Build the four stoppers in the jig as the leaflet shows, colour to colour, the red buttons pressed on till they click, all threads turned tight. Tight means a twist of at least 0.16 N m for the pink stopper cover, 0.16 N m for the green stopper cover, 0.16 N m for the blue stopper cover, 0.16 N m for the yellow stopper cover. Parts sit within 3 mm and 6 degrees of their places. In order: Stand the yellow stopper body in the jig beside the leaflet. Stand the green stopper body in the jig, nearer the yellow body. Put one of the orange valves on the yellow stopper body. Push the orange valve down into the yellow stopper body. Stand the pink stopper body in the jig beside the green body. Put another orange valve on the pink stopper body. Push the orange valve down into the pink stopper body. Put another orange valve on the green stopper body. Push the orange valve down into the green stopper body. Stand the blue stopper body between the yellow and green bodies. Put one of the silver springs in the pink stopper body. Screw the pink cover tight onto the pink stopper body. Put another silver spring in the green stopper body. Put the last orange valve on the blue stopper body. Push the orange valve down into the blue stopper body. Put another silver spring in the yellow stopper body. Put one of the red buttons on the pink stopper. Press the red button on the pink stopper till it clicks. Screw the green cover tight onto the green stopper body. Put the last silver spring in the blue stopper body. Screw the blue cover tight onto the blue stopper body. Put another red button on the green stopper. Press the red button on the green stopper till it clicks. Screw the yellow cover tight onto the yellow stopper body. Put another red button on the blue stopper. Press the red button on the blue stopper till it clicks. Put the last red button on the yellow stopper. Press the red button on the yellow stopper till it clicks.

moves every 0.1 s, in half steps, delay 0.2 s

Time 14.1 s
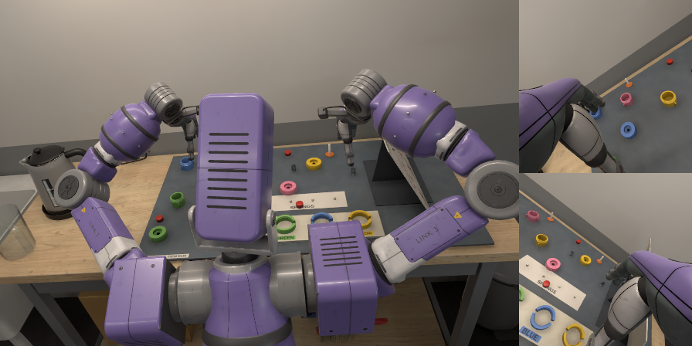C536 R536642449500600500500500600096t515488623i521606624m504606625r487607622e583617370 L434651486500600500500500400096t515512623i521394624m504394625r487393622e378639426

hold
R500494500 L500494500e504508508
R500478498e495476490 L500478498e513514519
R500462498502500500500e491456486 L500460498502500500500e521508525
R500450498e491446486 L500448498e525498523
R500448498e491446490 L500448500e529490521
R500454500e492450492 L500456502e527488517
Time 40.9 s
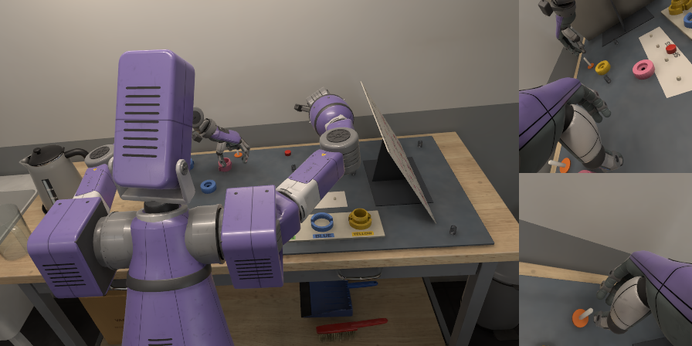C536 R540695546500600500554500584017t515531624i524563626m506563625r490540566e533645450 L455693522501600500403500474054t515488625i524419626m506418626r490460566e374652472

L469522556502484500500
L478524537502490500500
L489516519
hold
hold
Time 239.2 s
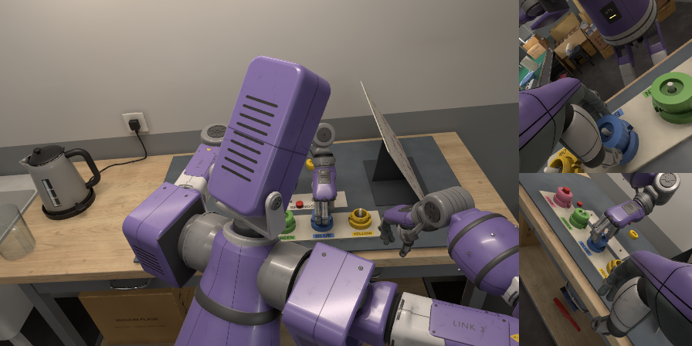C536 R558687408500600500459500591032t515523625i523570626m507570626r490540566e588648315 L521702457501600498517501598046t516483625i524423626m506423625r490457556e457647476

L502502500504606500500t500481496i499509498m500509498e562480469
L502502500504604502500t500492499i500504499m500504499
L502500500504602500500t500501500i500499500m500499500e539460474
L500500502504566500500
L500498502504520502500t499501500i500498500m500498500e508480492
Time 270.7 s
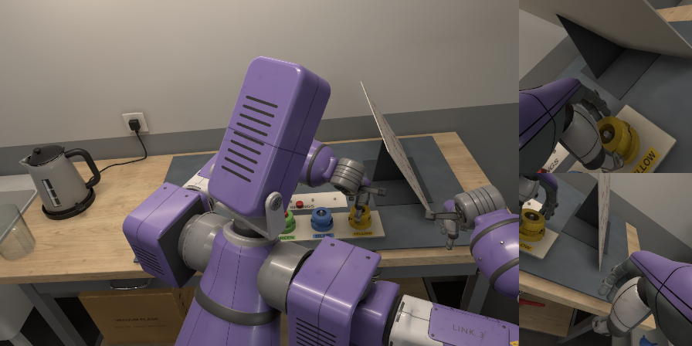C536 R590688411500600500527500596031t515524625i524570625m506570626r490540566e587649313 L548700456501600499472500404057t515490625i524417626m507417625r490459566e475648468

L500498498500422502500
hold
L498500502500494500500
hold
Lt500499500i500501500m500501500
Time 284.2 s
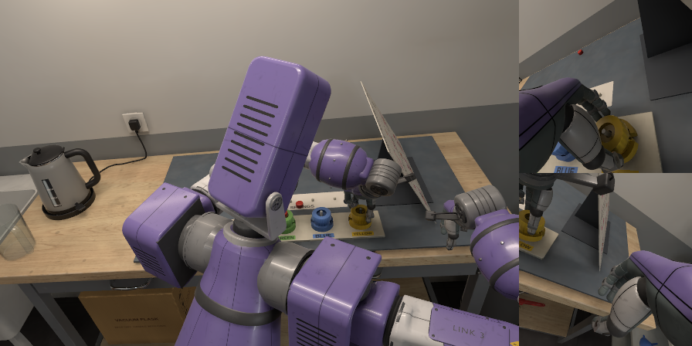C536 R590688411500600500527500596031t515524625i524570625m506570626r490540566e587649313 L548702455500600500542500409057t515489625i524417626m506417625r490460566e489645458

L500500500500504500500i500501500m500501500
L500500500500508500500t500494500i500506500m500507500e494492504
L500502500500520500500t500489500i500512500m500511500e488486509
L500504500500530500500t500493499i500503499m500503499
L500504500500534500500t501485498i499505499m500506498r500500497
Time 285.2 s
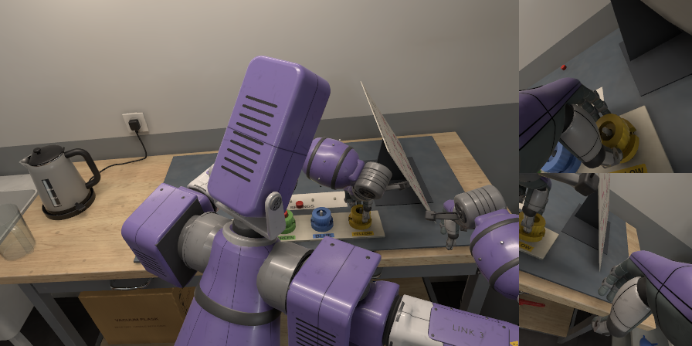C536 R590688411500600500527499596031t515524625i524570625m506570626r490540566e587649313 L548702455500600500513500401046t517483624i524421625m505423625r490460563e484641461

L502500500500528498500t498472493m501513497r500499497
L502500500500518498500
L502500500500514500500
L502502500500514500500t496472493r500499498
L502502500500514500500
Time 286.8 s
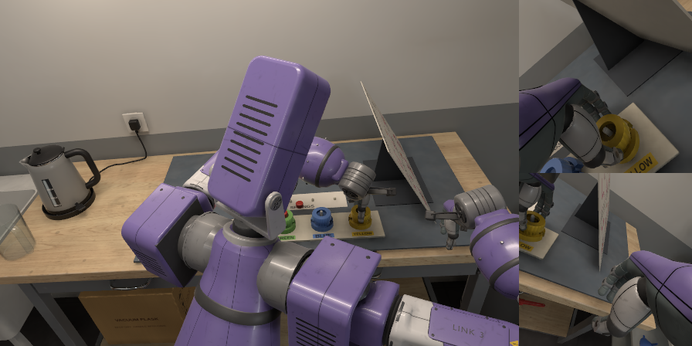C536 R590688411500600500527500596031t515524625i524570625m506570626r490540566e587649313 L548702455500600500486500401045t516483624i524422625m506423625r489457556e479640465

Lt506501500i499498500m500499500
Lt504501500i500498500m500498500
Lt501501500i500497500m500498500
R498500502 L502496500t500505500i500495500m500496500r500501502
R481498513500496500500 L500476500t499504500i500497500r500501505
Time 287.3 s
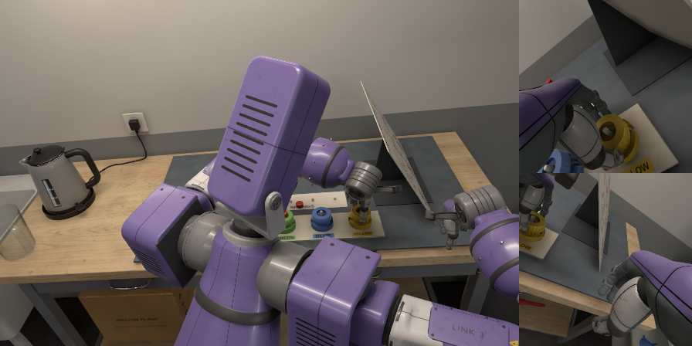C536 R590688411500600500527500596031t515524625i524570625m506570626r490540566e587649313 L548702455500600500496500400050t517486624i524420625m505421625r489457556e481641464

R463498528500490500500 L500454502t498496500i500504500m501503500r501502510e496472498
R446500543500486500500 L496434508t498488500i500511500m501511500e488458501
R435504551500484500500 L491424520500502500500i500512500m501511500e476456505
R421506562500480500500 L476428547500506500500i499503500m500503499r500500501e455462518
R410508571500478500500 L464436574500510502500t500501500i500501500m500502500e431468530
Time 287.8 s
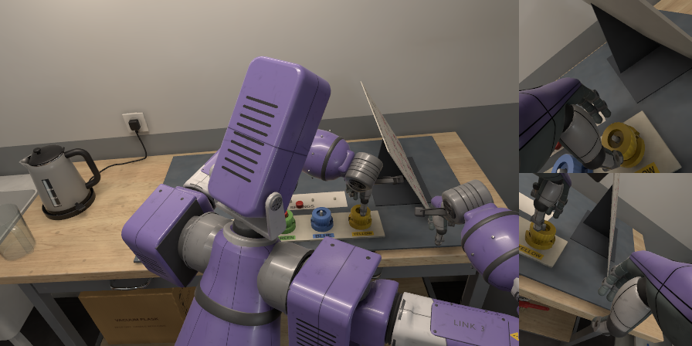C536 R583688416500600500521500598031t515524625i524570625m506570626r490540566e590650319 L548693456500600500495500400047t516484624i524422625m506423626r490460565e479636464

R404510577500480500500 L453452597500514500500t500501500i500501500m500501500e414480537
R404510577500482500500 L449472607500518500500t501490498i500507499m500507499r500500498e408494537
R406508579500486500500 L448486609500518500500t500499500i500502500m500501500r500501500e410506533
R404508581502490500500 L446494611500516500500t500494499i500503499m500503499r500501500e411510527
R406510583500494500500 L446504611500516500500t499503501i500499501m500498501r500500501
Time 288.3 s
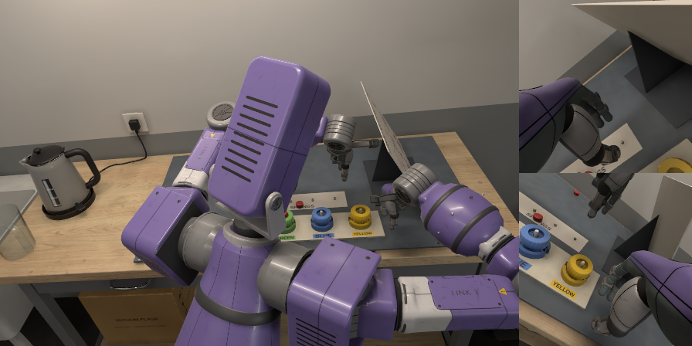C536 R559690435500600500503500600031t515524625i524570625m506570626r490540566e595653345 L538678476500600500485500401032t515477624i524429625m506430625r490460565e461629471

R408510585 L448506609500518500500
R410512583502504500500e456504620 L447510607500518500500
R408514583502510500500e444502619 L446514609500518500500m500499500
R408516583502516500500e430504616 L446518609502516500500
R408522581502522500500e419508608 L448522609502516500500
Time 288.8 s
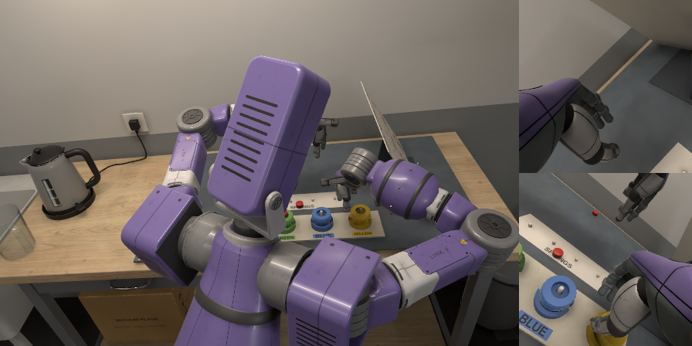C536 R536692455500600499498501600031t515524625i524570625m506570626r490540566e588655380 L525678503500600499470499404031t515476624i524430626m506430625r490460566e440634477

R419528568502524500500e422510588 L449524607502516500500
R433536554500522500500 L449534605500516500500
R452538539500516500500 L451540603500516500500
R471534524502510500500 L455550596502516500500t500502500i500498500m500498500
R486522509 L464560578502512500500t500508500i500492500m500492500
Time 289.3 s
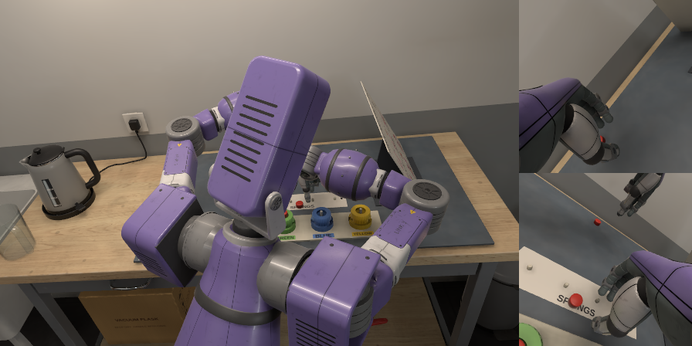C536 R511699477501600499518500598031t515524625i524570625m506570626r490540566e567657407 L509685536499600499454499411032t515477624i524430626m506430625r490460566e432641478

R496508502 L473566557502508498500t501500500i500500499m500501500
L486560533502506498500t500498500m500503500e520526503
L493550516t500496500i500504500
L500526504
L500512500
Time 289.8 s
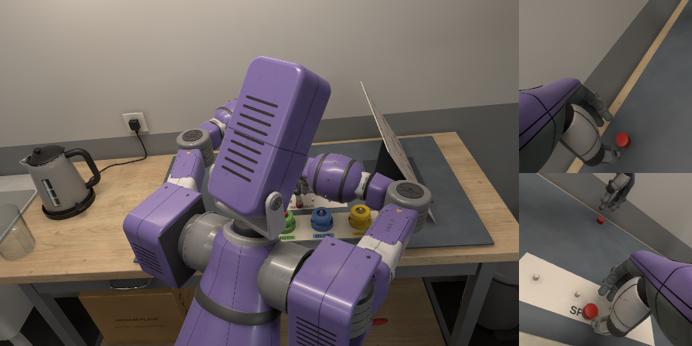C536 R507704480501600500522500597031t515524625i524570625m506570626r490540566e563660411 L500701555500600500446500416035t515479624i524428625m506428625r490460566e437651479

L502500500500500500500
L500500500
hold
hold
R494506498
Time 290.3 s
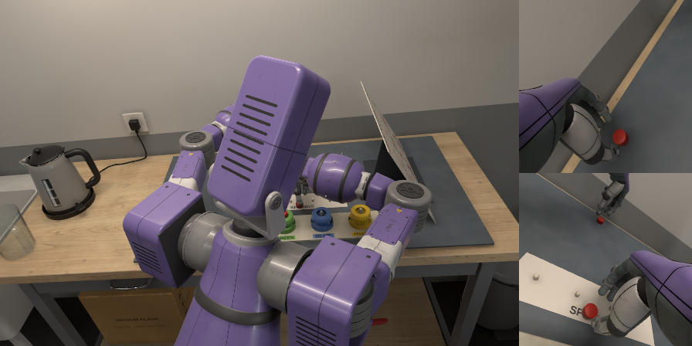C536 R507704480501600500522500597031t515524625i524570625m506570626r490540566e563660411 L500704555500600500445500416033t515477624i524429626m506430625r490460566e438652478

R488514499
R490524501
R496528500t500503500i500498500m500497500
R500524500t500509500i500492500m500491500
R500514500t500512500i500488500m500488500
R500508500t500502499i500498500m500499499
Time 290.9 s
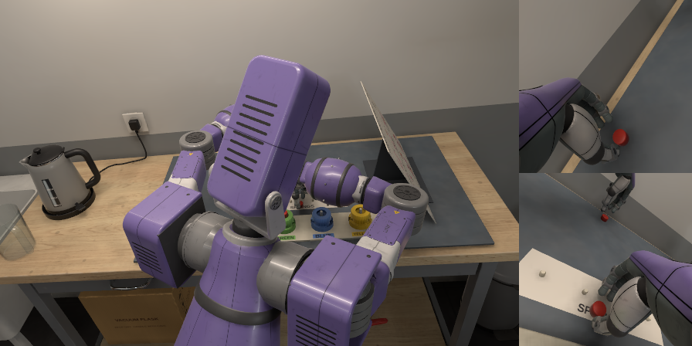C536 R506709480501600500522500597030t515524625i524570625m506570626r490540566e561662411 L500704555500600500445500416033t515477624i524429626m506430625r490460566e438652478

Rt501506498i499500499m500498498r500500499
Rt501511496i499498498m500496497r500500497
Rt501512496i499495498m500494498
Rt501511497r500500497
Rr500500497
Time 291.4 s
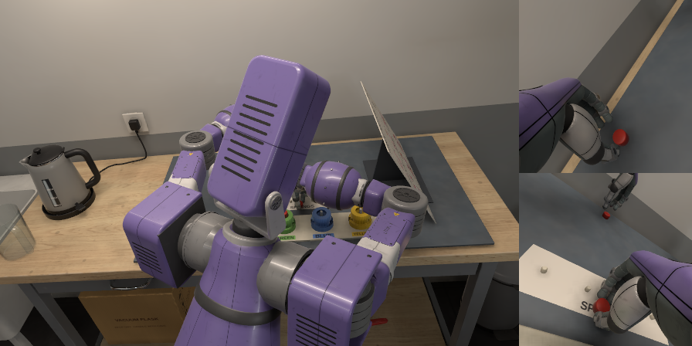C536 R506711480501600500522500597018t515531624i523564625m506564625r490540565e561663411 L500704555500600500445500416033t515477624i524429626m506430625r490460566e438652478

R500496500
R502476498r500500497
R504454494 L500498500
R511438483r500501497e518462493
R522430467e531456482
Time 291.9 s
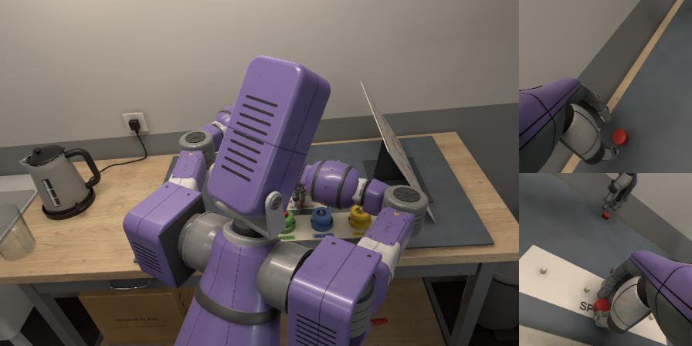C536 R506709480501600500522500597017t515532624i523564625m506564625r490540560e562663411 L500704555500600500445500416033t515477624i524429626m506430625r490460566e438652478

R539432446e550464463
R550440427t500510497r500501499e563470447
R554456423498500502500
R550470425
R539496444r500501499
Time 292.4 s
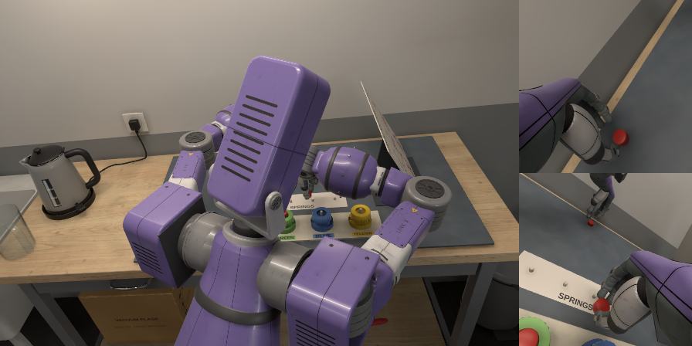C536 R513692469500600501522499597017t515532624i523564625m506564625r490542557e572653404 L500704555500600500445500416033t515477624i524429626m506430625r490460566e438652479

R524516465
R511516483
hold
hold
hold
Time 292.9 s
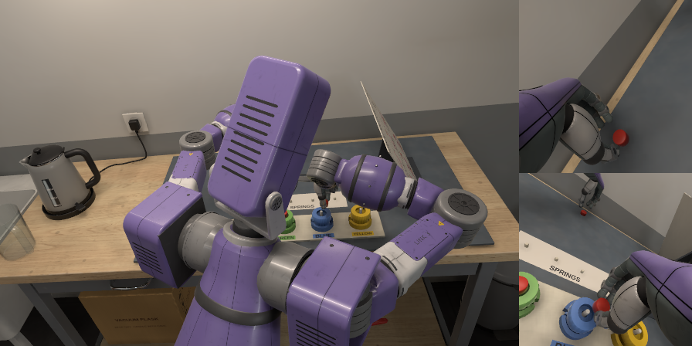C536 R522690456500600500522500597017t515532624i523564625m506564625r490543556e581654392 L500704555500600500445500416033t515477624i524429626m506430625r490460566e438652479

R498502500
R496506500
R496510500
R496512500
R494512500
R494510500
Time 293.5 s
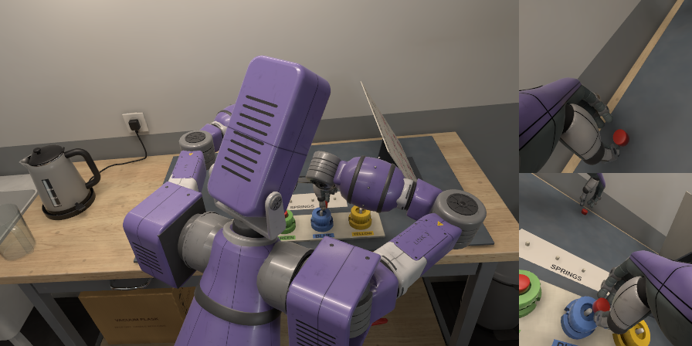C536 R522692456500600500522500597017t515532624i523564625m506564625r490543556e581654393 L500704555500600500445500416033t515477624i524429626m506430625r490460566e438652479

R494510502
R496510502
R496510500
R498510500
R500510500
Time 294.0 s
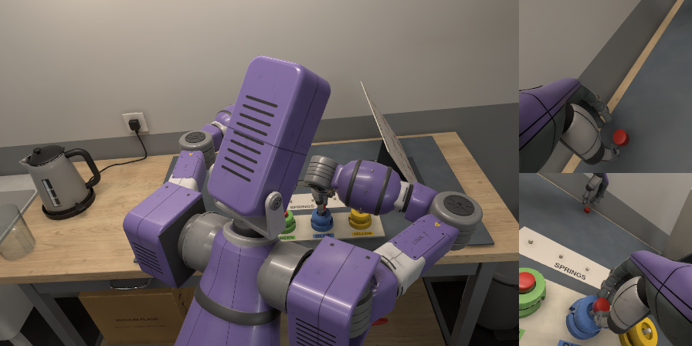C536 R520695456500600500522500597017t515532624i523564625m506564625r490543556e580656393 L500704555500600500445500416033t515477624i524429626m506430625r490460566e438652479

R500512500
R500510500
hold
hold
hold
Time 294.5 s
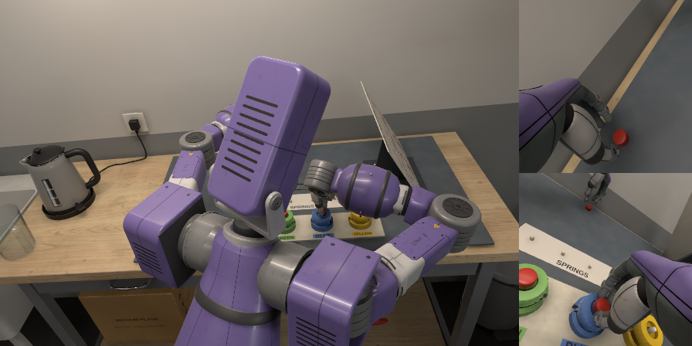C536 R520697456500600500522500597017t515532624i523564625m506564625r490543556e580658393 L500704555500600500445500416033t515477624i524429626m506430625r490460566e438652479

Rt500505499i500498500m500497499
Rt500499500i500501500m500501500
hold
Rt500499500i500502500m500502500
Rt500498500i500502500m500502500
Ri500502500m500502500
Rt500498500i500501500
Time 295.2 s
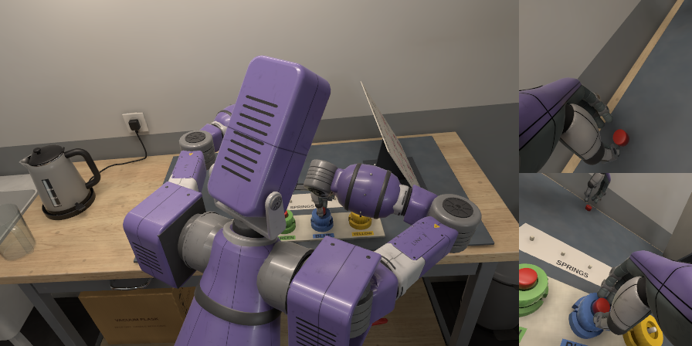C536 R520697456500600500522500597020t515530624i524566625m506565625r490543556e580658393 L500704555500600500445500416033t515477624i524429626m506430625r490460566e438652479

Rt500498500m500501500r500498505
R500492500t500498500m500501500r500497506
R500480500t500498500i500501500r500498507e500480502
R502474506r500499505
R505478518r500500504
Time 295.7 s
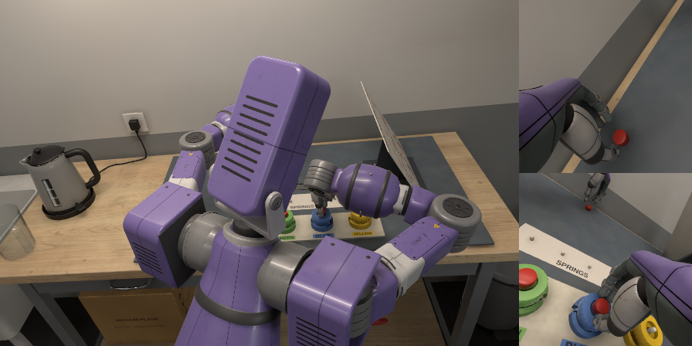C536 R520696456500600500522500597025t515527624i524567625m506568625r490541560e580658394 L500704555500600500445500416033t515477624i524429626m506430625r490460566e438652479

R505486526
R508496530
R505504522
R503510510
R500512502
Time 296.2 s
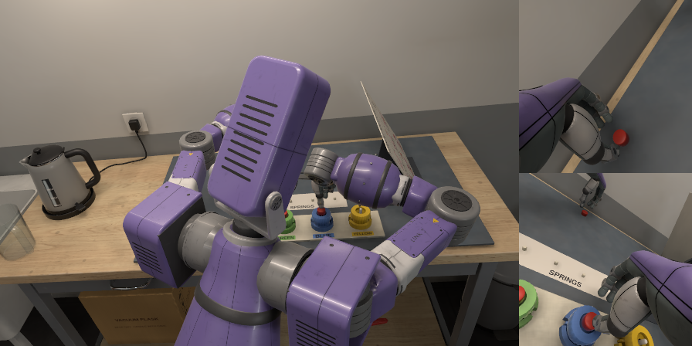C536 R522692461500600500522500597027t514526624i524568625m506568625r490540566e579654395 L500704555500600500445500416033t515477624i524429626m506430625r490460566e438652479

R500512500
R500512500
R500512500
R500516498
R500520500t501499501
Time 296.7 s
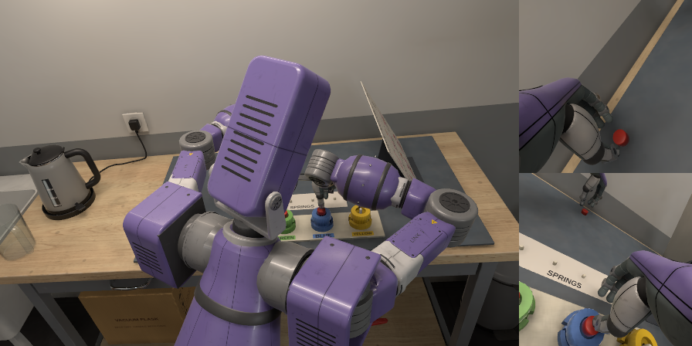C536 R522694463500600500522500597027t514526624i524568625m506568625r490540566e579656395 L500704555500600500445500416033t515477624i524429626m506430625r490460566e438652479

R502520500
Rt501498501
Rt501498501
R500520500
hold
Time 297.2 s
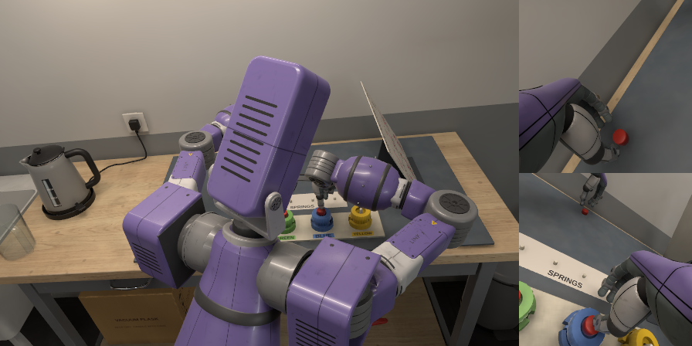C536 R522695462499600500522500597026t515526624i524568625m506568625r490540566e579656395 L500704555500600500445500416033t515477624i524429626m506430625r490460566e438652478

Rt501498501 L504506500
L510514495
Rt501497502 L510522495
L506528500i500501500m500501500
L502528502t500494500i500507500m500506500
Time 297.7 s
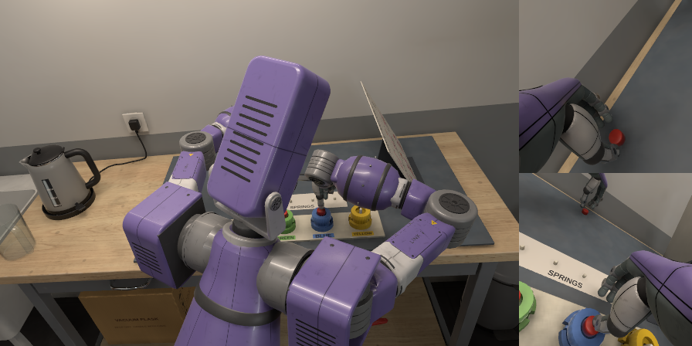C536 R522695463499600500522500597027t515526624i524568625m506568625r490540566e579656395 L501706554500600500445500416033t515477624i524429626m506430625r490460566e438653478

Rt502497501 L500520502t500489500i500512500m500512500
L500510502t500488500i500511500m500511500
Rt502496501 Lt500496499i500503499m500502499
Lt501492497i499502498m500502498r500500498
Lt501487495i499504497m499504496r500500497
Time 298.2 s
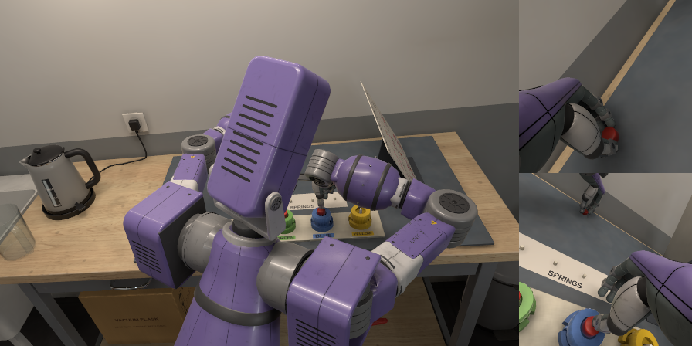C536 R522695463499600500522500597027t515526625i524568625m506568625r490540566e579656396 L501710554500600500445500416018t515471625i524439626m507438626r490460566e439655478

Li499505498r500500497
Lt501488497i499507499m500506498r500500497
Li499507498r500500497
R502508496 L502486498r500500497
R506486494t502496500 L506466492
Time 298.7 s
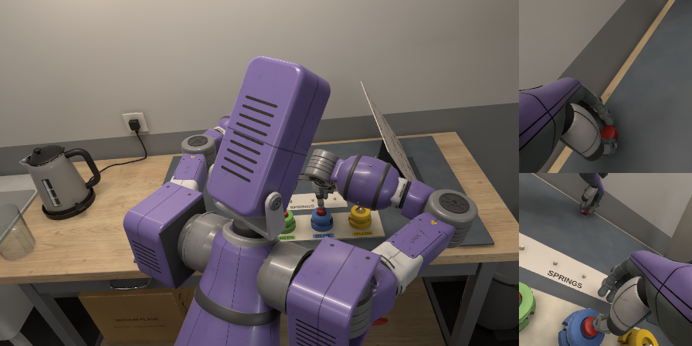C536 R522695463499600500522500597027t515526625i524568625m506568625r490540566e579656396 L501710554500600500445500416017t515469624i524438626m506437625r490460562e439655478

R519468485 L513452473r500499497
R540460468t500500499e530474458 L523448449
R564466451t499502499e546478430 L536454422
R581474440500502500500t499503500e551488409 L545460404r500499498e476466497
R589482433t499502500e547496395 L549468393e486468499
